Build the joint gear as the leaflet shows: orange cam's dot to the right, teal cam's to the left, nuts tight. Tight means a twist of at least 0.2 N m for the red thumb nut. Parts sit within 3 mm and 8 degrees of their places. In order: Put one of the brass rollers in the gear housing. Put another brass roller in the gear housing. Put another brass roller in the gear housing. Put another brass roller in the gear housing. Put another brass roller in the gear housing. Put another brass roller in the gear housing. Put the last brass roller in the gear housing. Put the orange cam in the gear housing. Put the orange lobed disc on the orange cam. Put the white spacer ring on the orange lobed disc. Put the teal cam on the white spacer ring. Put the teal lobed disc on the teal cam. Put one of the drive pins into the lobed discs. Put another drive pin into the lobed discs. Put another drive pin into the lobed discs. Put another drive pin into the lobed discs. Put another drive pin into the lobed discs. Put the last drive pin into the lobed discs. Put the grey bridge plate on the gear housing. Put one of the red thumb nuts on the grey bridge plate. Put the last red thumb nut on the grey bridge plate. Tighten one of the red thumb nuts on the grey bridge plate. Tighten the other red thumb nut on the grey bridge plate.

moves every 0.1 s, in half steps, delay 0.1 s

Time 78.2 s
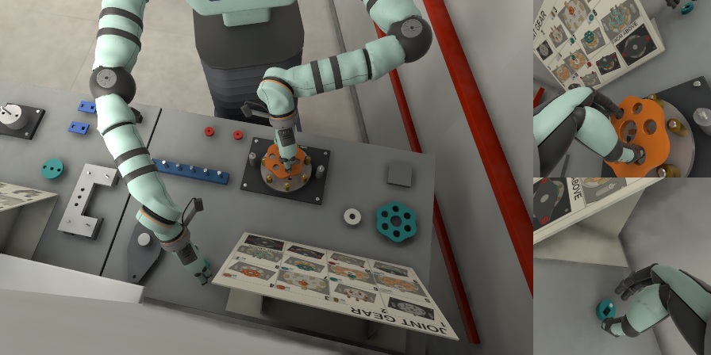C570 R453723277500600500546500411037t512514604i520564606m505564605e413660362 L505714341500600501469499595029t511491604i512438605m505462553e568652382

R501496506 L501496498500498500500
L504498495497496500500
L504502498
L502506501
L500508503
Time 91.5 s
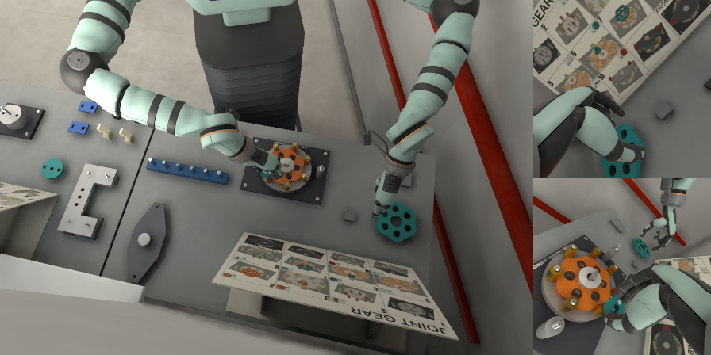C570 R495710333499600500597501474021t512521604i520554605m505554605e406648361 L561712310499600500520500598034t512493605i513429605m505464563e593650399

R545504534500480500500 L554532472498486499500
R522508521500486500500 L530528483498490499500
R505508509 L509520495500494497500
R499504504501498498500 L500508500
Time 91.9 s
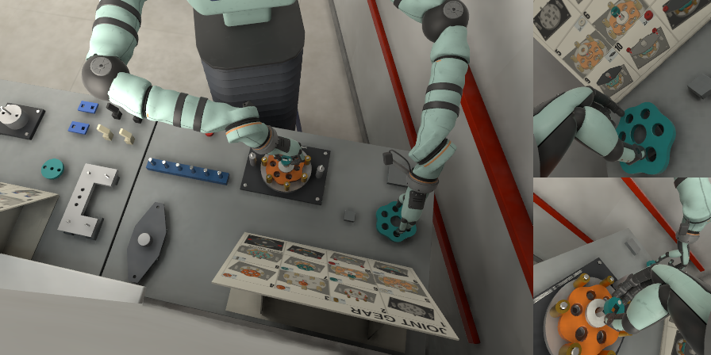C570 R506712341499600500599501490021t512521604i520554605m505554605e414650360 L574719303499600500511500599034t512493605i513429605m505464563e590656397

R497500503
hold
hold
hold
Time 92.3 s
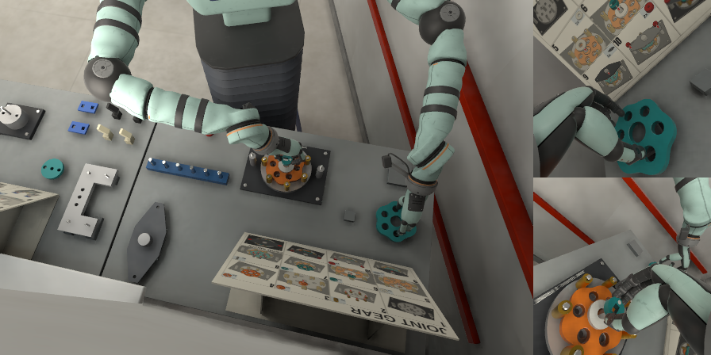C570 R506712341499600501600501491021t512521604i520554605m505554605e415652360 L574720303500600500510500600034t512493605i513429605m505464563e589657396

hold
R494498501 L496496502
hold
R497496500
R497496500
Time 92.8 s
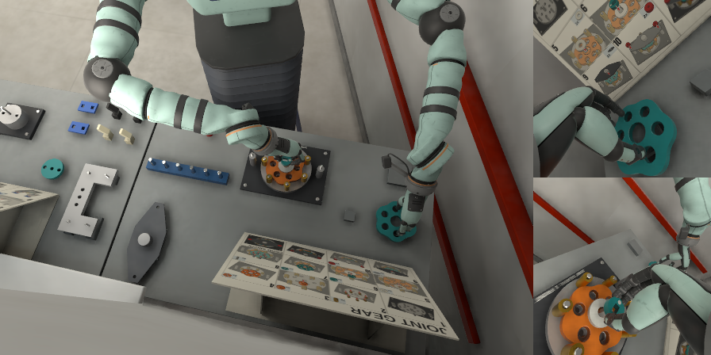C570 R506713341499600501600501491021t512521604i520554605m505554605e414652360 L574720303500600500510500600034t512493605i513429605m505464563e589657396

hold
Rt501517495
R500500503500502500500
R503504503499506502500
R503508503499508502500
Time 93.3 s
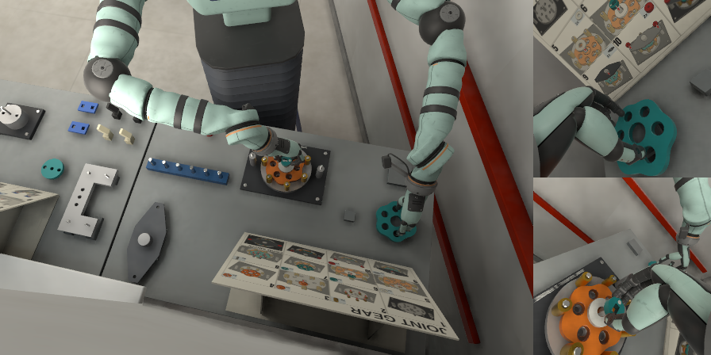C570 R506713341499600501600501490021t512521604i520554605m505555605e414652360 L574720303500600500510500600034t512493605i513429605m505464563e589657396

R500508503
R499506502
R497504503
R497502503
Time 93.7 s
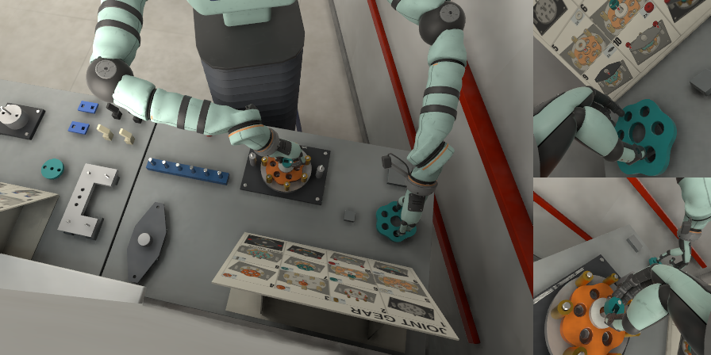C570 R507715340499600500599502487020t512521604i520554605m505555605e415652360 L574720303500600500510500600034t512493605i513429605m505464563e589657396

hold
hold
R497504500 L496504505
R497510500 L496512505
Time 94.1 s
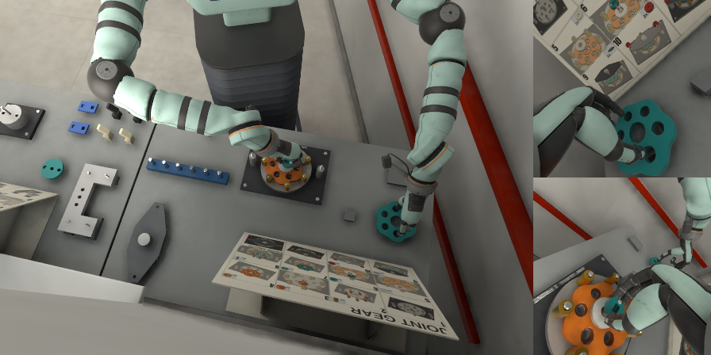C570 R507716341499600500599501487020t512521604i520554606m505555605e415653360 L574720303500600500510500600034t512493605i513429605m505464563e589657396

R497510503 L496516505
R497508503 L497516503
R499504502 L496510502
R499500502t501513497i499493498m500494498 L496502502t501497500i500503500
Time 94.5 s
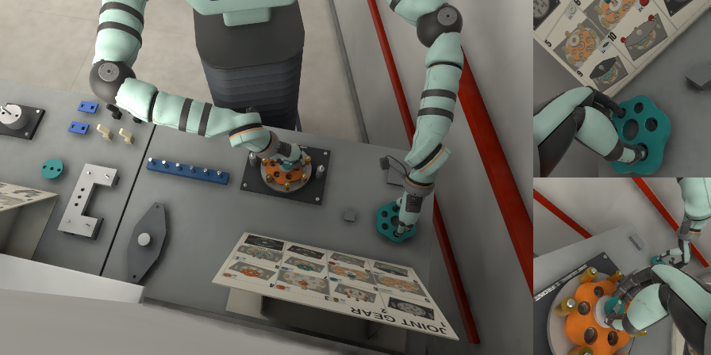C570 R507718341498600500599502487020t512521604i520554606m505555605e416654361 L574724303500600500510500600034t512493605i513429605m505464563e588659396

R496500502t500504499i500497499m500498499 L497500503t501495500i500505500
Rt500499500i500501500m500501500 Lt500495500i500505500
Rt500499500i500501500m500501500 Lt500495500i500501500
Rt500498500i500502500m500502500 L499498504500498500500t500498500i500503500
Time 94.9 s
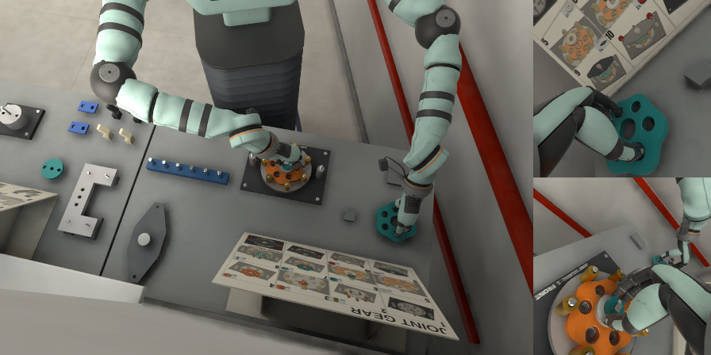C570 R506719340499600500599501487023t512520604i521555606m505556605e416655361 L574725303500600500510500600030t513490605i513431605m505464563e588660396

Rt500498500i500502500m500502500 Lt500494499i500507499m500500498
Rt500495500i499507500m500506500 L499498502500500500500m500500497
Ri499508500m500508500
Ri500505500m500507500 Li501507500m500500498
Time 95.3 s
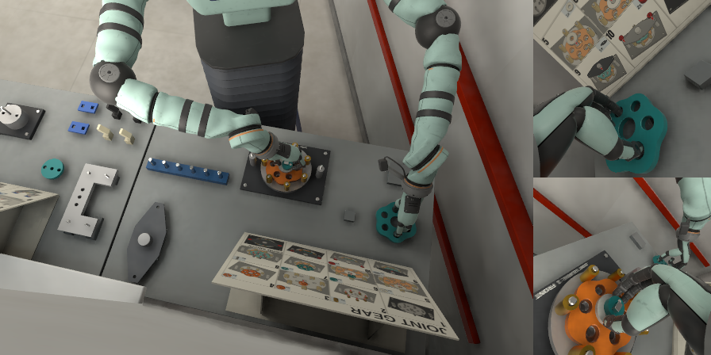C570 R506719340499600500599501487029t512517604i520559606m505559605e416655361 L574725303500600500509500600028t513488604i512432605m505464561e588660396

Rt501499500m500503500 Lm500500498
Rm501500500 Li501508500
R500496503 Lt500494500m500500498
hold
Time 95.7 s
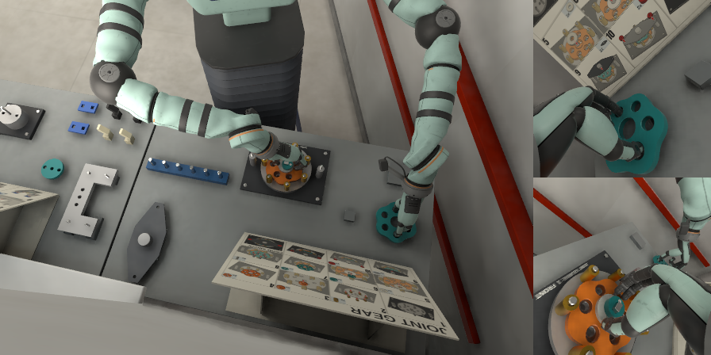C570 R506719341499600500599501487037t513514604i520564606m506565605e416655361 L574725303500600500509500600028t513488604i513432605m505464558e588660396

R500498503
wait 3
R499486502 L499490504e497492495
R497476503500502500500t500503500i500496500m500497500 L495480506500502500500
R490472502500506500500t500505500i500493500m500495500 L484464510500506500500
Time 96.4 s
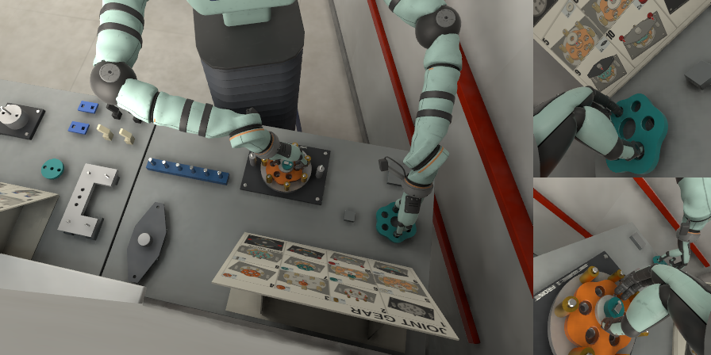C570 R507718340499600500599501487037t513514604i520564606m506564605e416654361 L574725303500600500509500600027t513488605i513432605m505464557e588659396

R480474502500510500500i500493500m500495500e483476499 L469452519500512500500t501490499i501510499
R456476497498518499500t500504500i500495499m500495500e462472502 L445448532500518500500
R428480493498526499500t500504500m500495500e438474509 L423452543500522500500t501488498i501512498m500499499
R408484492501532498500t500504500 L412458550500522500500t501487498i500513498m500499498
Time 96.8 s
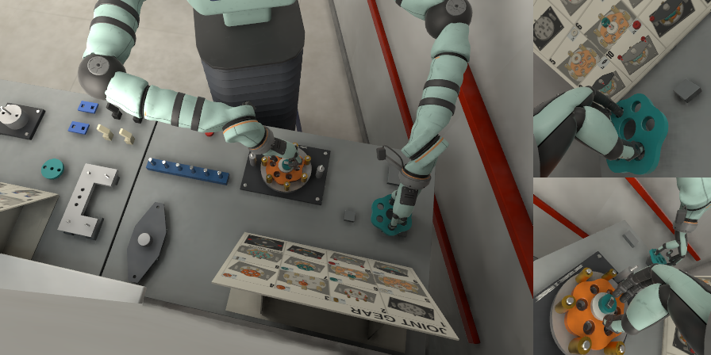C570 R502713340499600500597501478026t513519604i520556606m506559605e410649361 L567717307500600499518501598027t513488605i513433606m505464557e592653398

R397490490501534498500t500501500i500501500m500499500 L407466553502522501500t501486498i501514498
R395494489500534500500t500504499i499498500m500498499 L406472552502520501500t501485498i501515498m500500498
R398496489500534500500t500501500i500499500m500499500 L406476552502520501500t502483497i502516497
R405500489500534500500t500504499i500499500m500498499 L407478553502522501500
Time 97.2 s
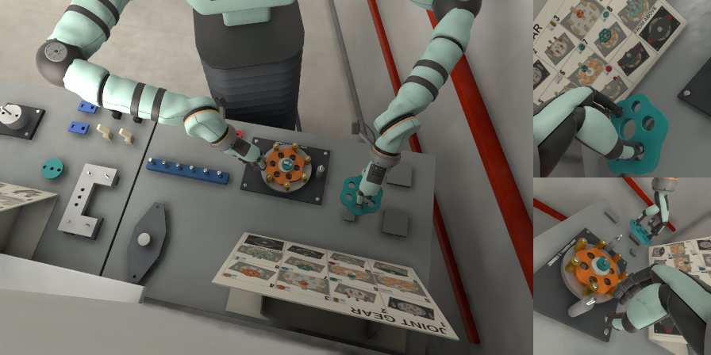C570 R480711337500600500589500454020t513522604i520555605m506555605e391645366 L548709317500600499533501594027t513488605i513434605m505463555e595648400

R418506492502530501500t500509498i500497499m499495498 L409478554502520501500
R447512495502522501500t500501500i499500500m500499500 L407478553502520501500t501482497i502517497m500500499
R473512498499514502500t500504500i500498500m500498500 L406484555502522501500
R490506500t500495502i500502501m500503502 L407494553500524500500e472502474
